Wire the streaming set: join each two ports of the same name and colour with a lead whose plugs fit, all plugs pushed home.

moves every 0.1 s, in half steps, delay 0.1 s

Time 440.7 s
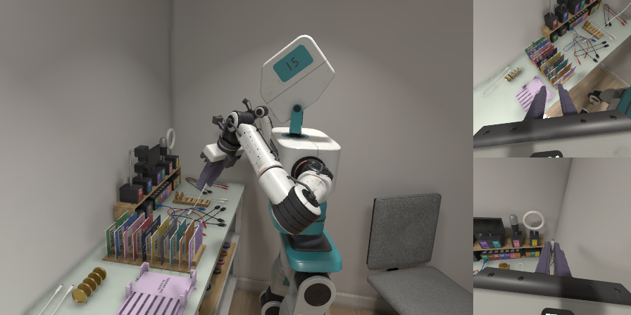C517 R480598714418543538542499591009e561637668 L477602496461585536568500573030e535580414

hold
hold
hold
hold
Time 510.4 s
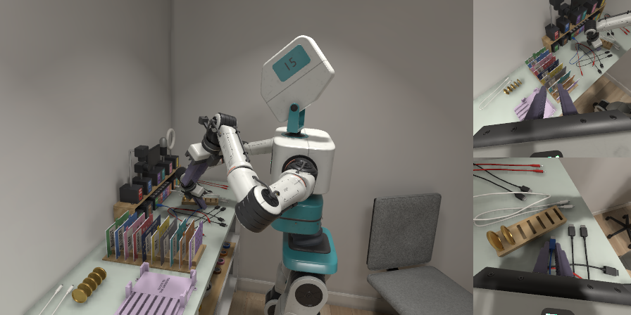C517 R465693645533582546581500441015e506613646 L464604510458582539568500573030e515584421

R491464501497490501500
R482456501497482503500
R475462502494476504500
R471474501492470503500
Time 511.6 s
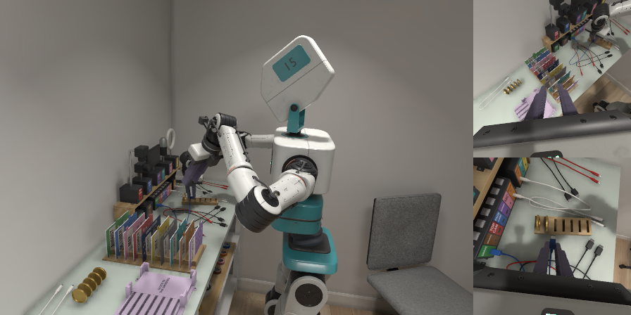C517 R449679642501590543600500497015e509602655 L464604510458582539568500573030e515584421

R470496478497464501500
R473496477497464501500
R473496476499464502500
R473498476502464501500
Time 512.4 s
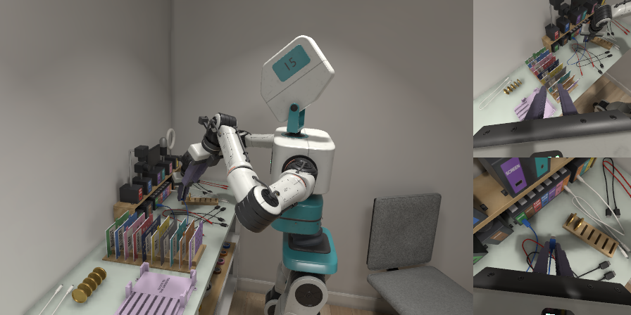C517 R437677632478590536586501552015e509601655 L464604510458582539568500573030e515584421

R480502470505464504500
R480502470506464507500
R482504471508466508500
R482504471507466509500
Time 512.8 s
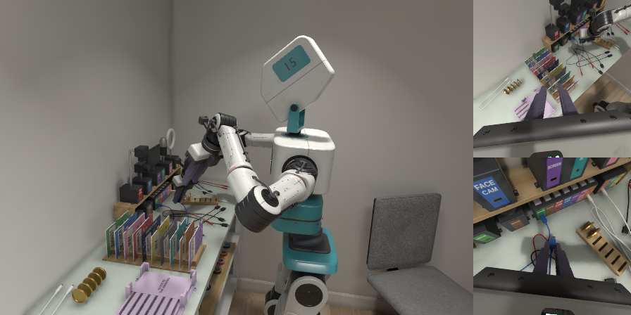C517 R432678625464588532568501573015e508600655 L464604510458582539568500573030e515584421

R483504469507466509500
R485504470506466511500
R486504468506466511500
R486504468505466513500
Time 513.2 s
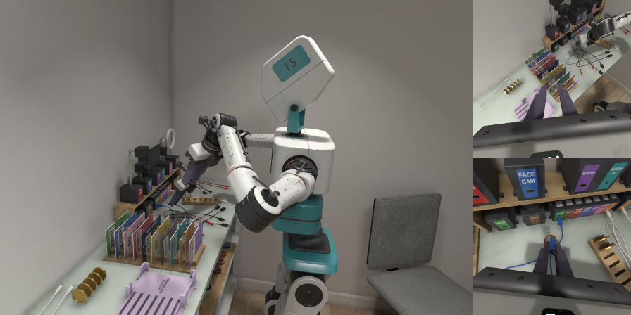C517 R429678619450583526547501588015e509601656 L464604510458582539568500573030e515584421

R485502463505466513500e506500507
R486502457503470512500e500500500
R480500441502478510500e483506478
R475500426502488505500e469510456
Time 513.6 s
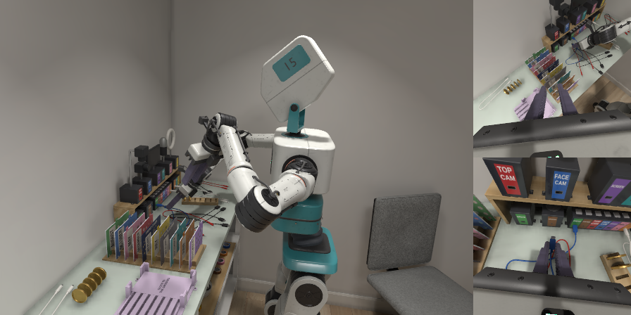C517 R426679610437576514523501597015e511602657 L464604510458582539568500573030e515584421

R466502416501494503500e458510436
R460508420
R447524445
R440538472
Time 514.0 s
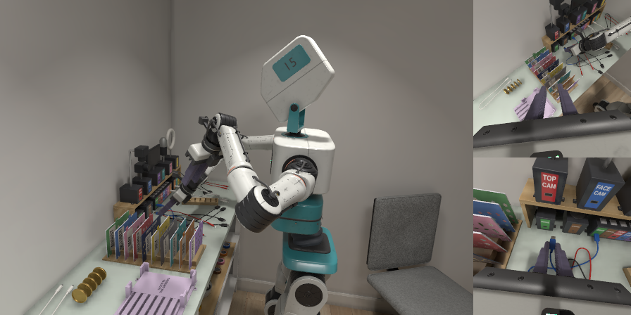C517 R417681591435575511517500599015e501606640 L464604510458582539568500573030e515584421

R449534493
R465522507
R482510507
hold
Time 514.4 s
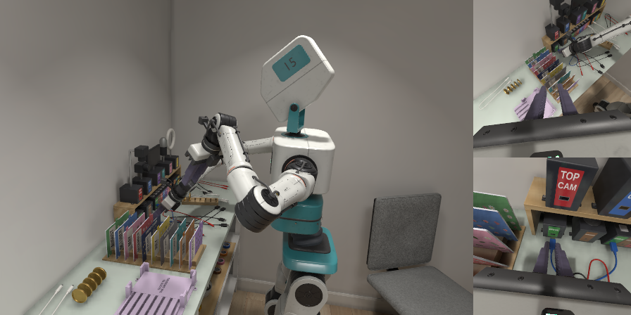C517 R408687590435575511517500599015e499609634 L463604510458582539568500573030e515584421

R499500502
hold
hold
hold
R496504498501500503500
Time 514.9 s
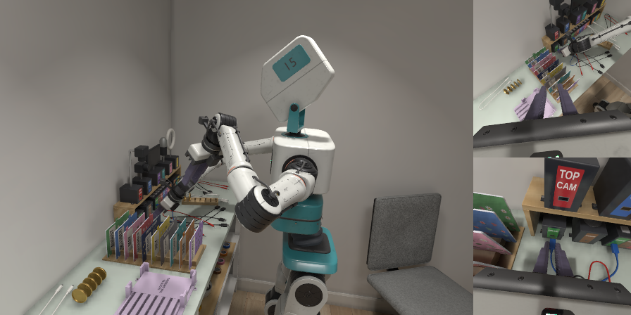C517 R407687590434575511517500599015e499610634 L464604510458582539568500573030e515584421

R492508499501500507500
R489508500501500507500
R487504501
R483500504501500503500
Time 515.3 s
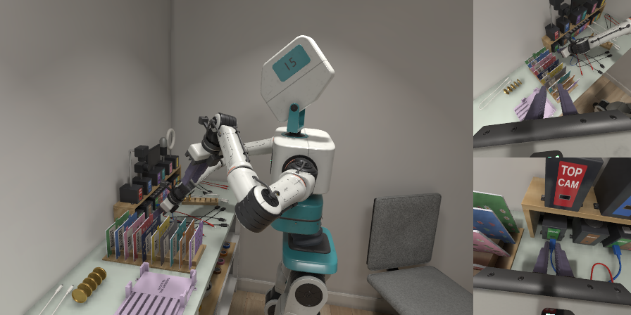C517 R405689590432572512517500599015e499611633 L464604510458582539568500573030e515584421

R476498505500498504500
R468498508501498507500e497496492
R462496512
R459492515501500507500
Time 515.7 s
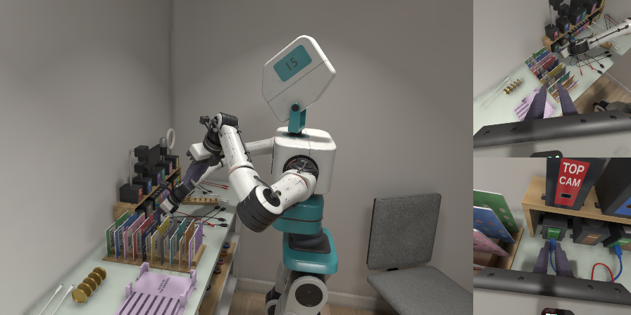C517 R405689590432572512517500599015e499611631 L464604510458582539568500573030e515584421

R455490518502500510500
R463490515502498510500
R472488510501498507500
R482490506500498504500
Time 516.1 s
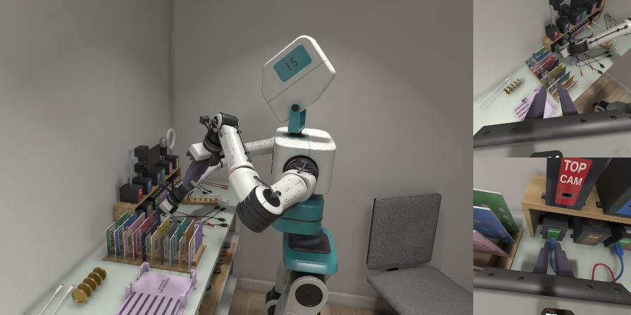C517 R405690590432573512517500599015e499612631 L464604510458582539568500573030e515584421

R489490500498500504500
R491492501500500504500
hold
hold
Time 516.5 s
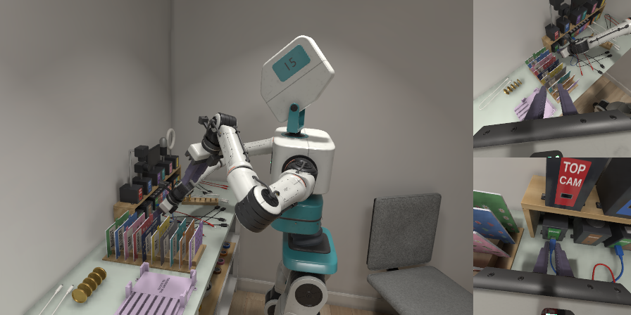C517 R405690590432573512517500599015e499612632 L464604510458582539568500573030e515584421

R491492501
hold
R491490501
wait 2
R492492499
hold
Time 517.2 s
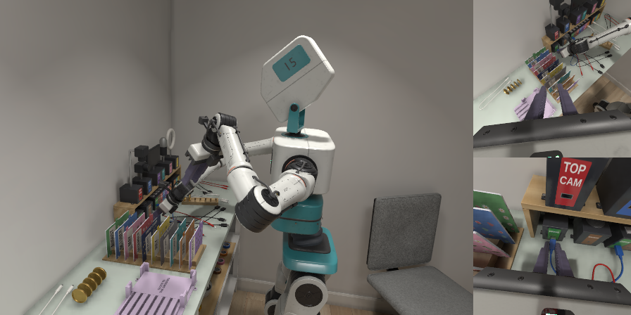C517 R405690590433573512517500599015e499611632 L464604510458582539568500573030e515584421

R492494499
hold
R493496501
hold
R494494504
hold
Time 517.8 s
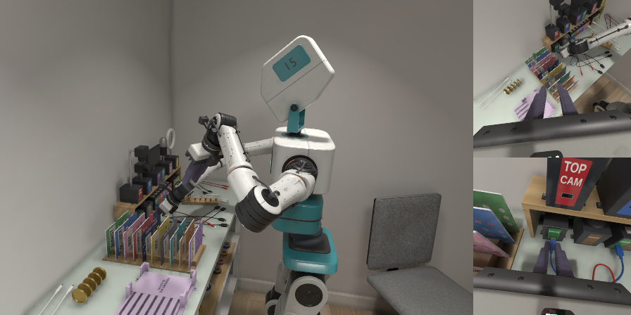C517 R405690590432573512517500599015e499612632 L464604510458582539568500573030e515584421

R493492506
hold
R493490506
R494490504
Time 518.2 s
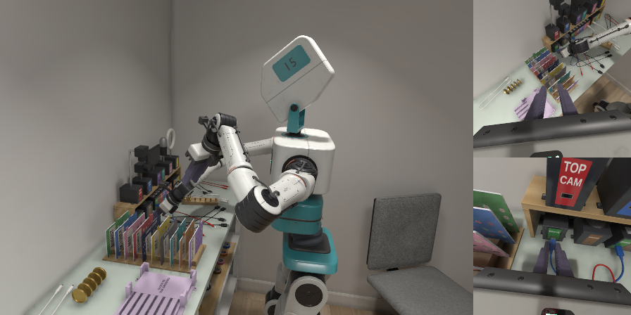C517 R405690590432573511516500599015e499612632 L464604510458582539568500573030e515584421

hold
R489490504
R487490505502500505500
R479490508501500507500
R471488512502502510500
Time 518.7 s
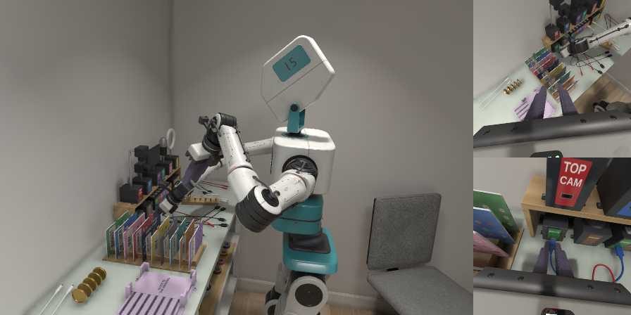C517 R405690590433573511516500599015e499612632 L464604510458582539568500573030e515584421

R468486514
R467488516503502508500
R473488512
R483490508501500507500
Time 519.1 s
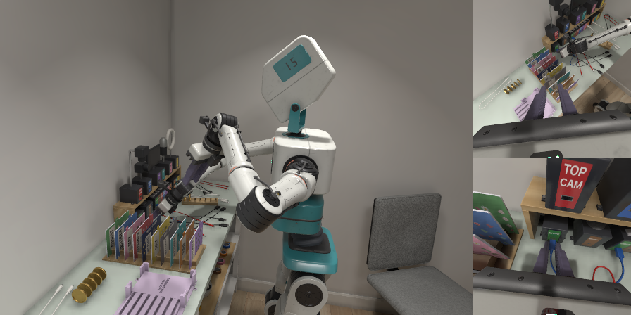C517 R403690590432572511516500599015e499612631 L464604509458582539568500573030e515584421

R494492504501500503500
R502494501499500502500e498492504
R503494499499502502500
hold
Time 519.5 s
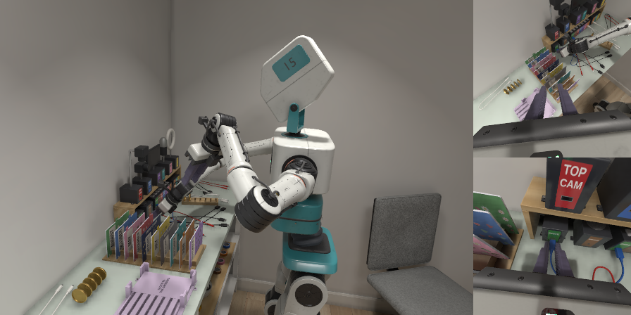C517 R403690590432573511516500599015e499611632 L463604510458582539568500573030e515584421

R503494499
R503494499499500502500
hold
R499494502
R495492502500500504500
R487492505
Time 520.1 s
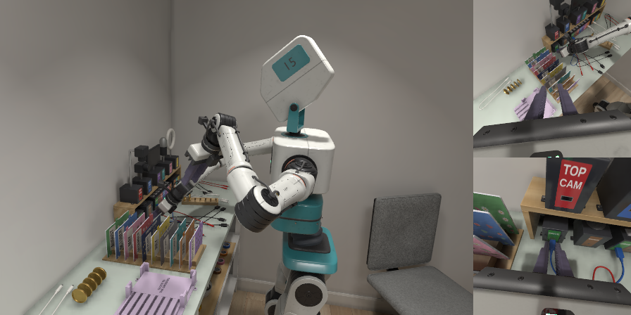C517 R403690590432573511516500599015e499611631 L463604510458582539568500573030e515584421

R481490509501500507500
R472490514
R467488516502502510500
R462488518503502512500
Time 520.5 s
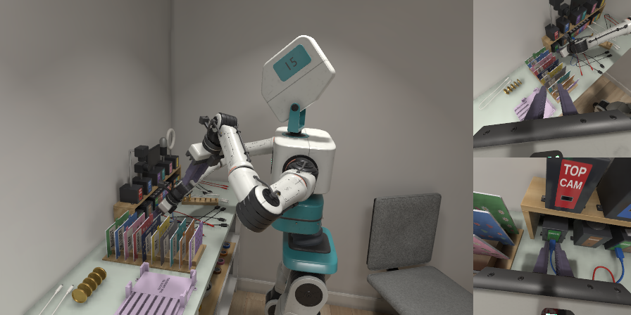C517 R403690590432573511516500599015e499612631 L464604510458582539568500573030e515584421

hold
R479492513502502505500
R491494507501502503500
R501496503499502502500
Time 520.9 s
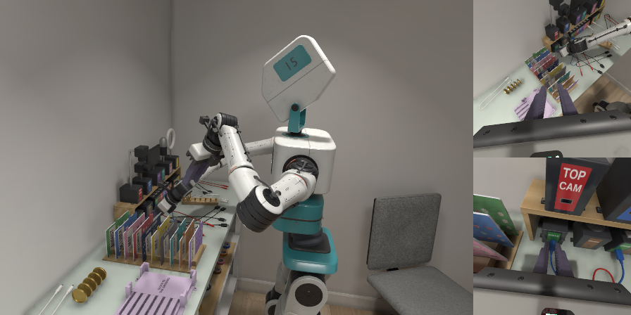C517 R402689590432572511516500599015e499612631 L464604510458582539568500573030e515584421

R510498498499500502500
R510498498
hold
hold
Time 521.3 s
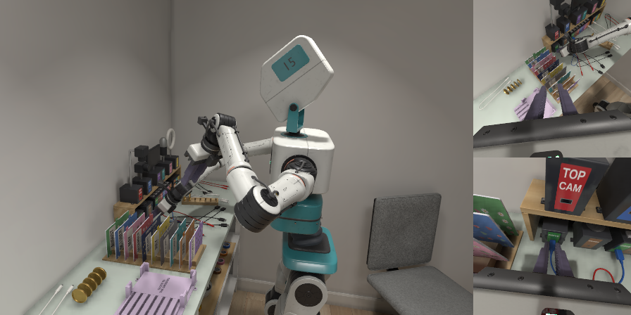C517 R402689590431572511516500599015e499612632 L463604510458582539568500573030e515584421

R507498499500502500510
R504496500500502500505
R512488498
R520478498500500500500
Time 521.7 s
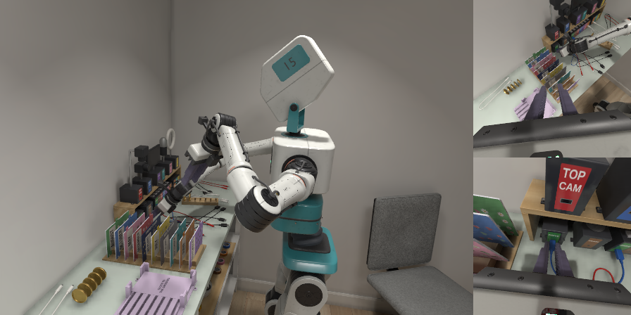C517 R403689590432572511516500599015e499612632 L463604510458582539568500573030e515584421

R537462494500496500500e505474535
R547456492500492496500e506462542
R543466492500484489500
R536472492500474485500
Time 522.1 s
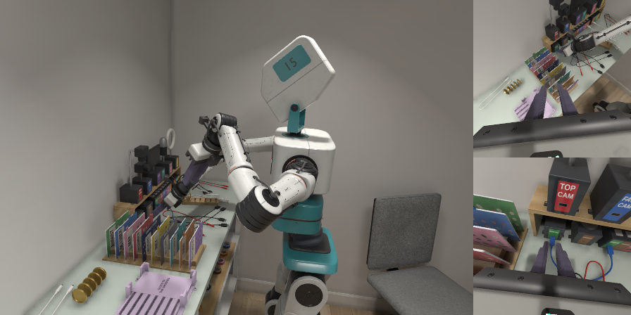C517 R410681589433573508512500599020e500607638 L464604510458582539568500573030e515584421

R534478493498470484500
R532482492499468482500
R529486493502466481500
R528486495503466484500
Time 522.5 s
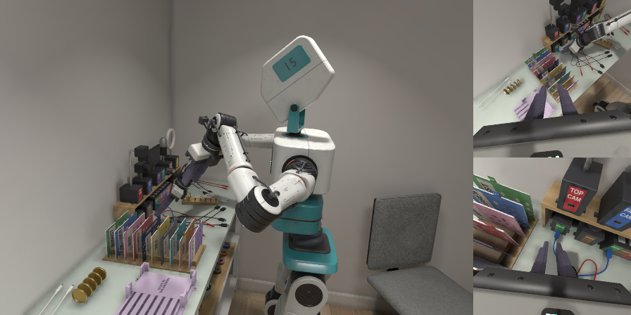C517 R418676588442581493488500599020e503600646 L464604510458582539568500573030e515584421

R532488496503466484500
R534488497504466485500
R533488499506466485500e506478511
R533490499506466485500e505480509
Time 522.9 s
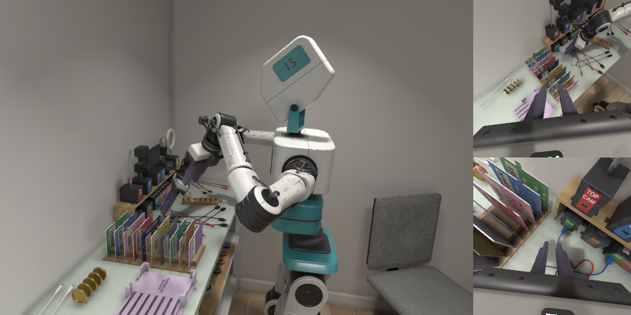C517 R426673587457588482460500592020e505594651 L464604510458582539568500573030e515584421

R532490501506466485500
R533490503507464488500
R533490503507464490500
R536490502508464491500
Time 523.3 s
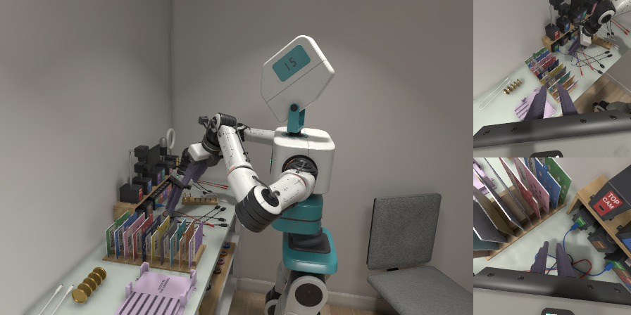C517 R433671587471593476437500578020e506592653 L464604510458582539568500573030e515584421

R535492504508464492500
R535492504507464494500
R537494505507464494500
R537492505507464494500
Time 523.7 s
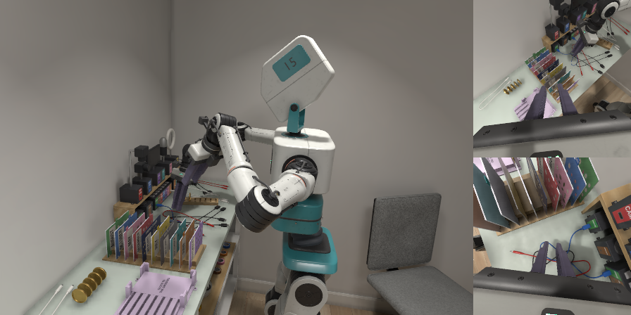C517 R441669588482595475418500558020e508591655 L464604510458582539568500573030e515584421

R534494506504464495500e505492509
R534496506503462497500e508492512
R536498507503462499500e510498513
R537496505500464500500e511500515
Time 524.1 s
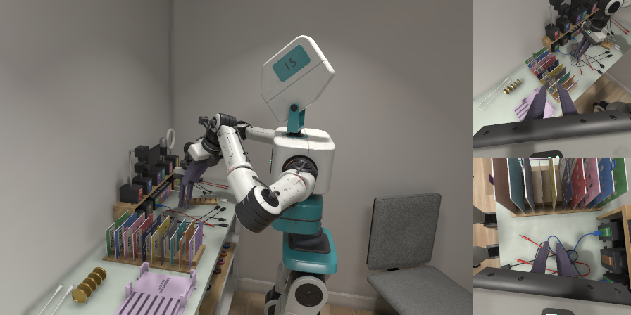C517 R448668589490596474407500536020e509590656 L464604510458582539568500573030e515584421

R537498505500464500500
R536500507498462499500
R534502506496462498500
R536504507496464498500
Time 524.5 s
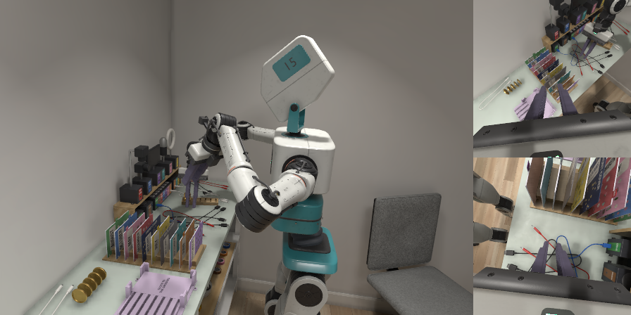C517 R457668591499596471400500504020e512591660 L464604510458582539568500573030e515584421

R537504505494464499500
R534504506494464499500
R534508506492464499500
R534510506493464497500
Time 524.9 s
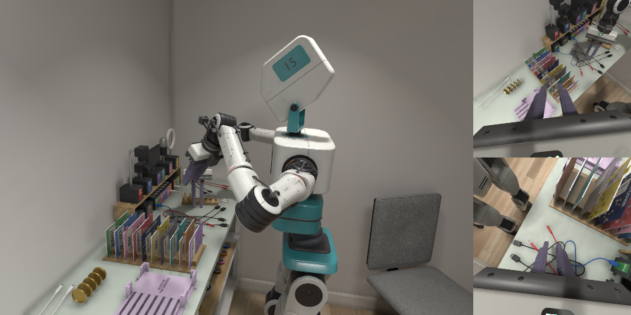C517 R464669592507595468402500480020e514593663 L464604510458582539568500573030e515584421

R534510506491464496500e505508504
R533512505489464495500
R531516504489464495500
R531518504490466493500
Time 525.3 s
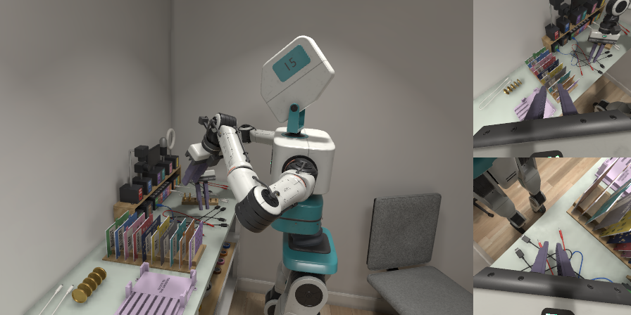C517 R472672594520591464413500451020e516597664 L464604510458582539568500573030e515584421

R528518506491466492500
R525520507491464492500
R524524506491464492500
R522528505491466492500
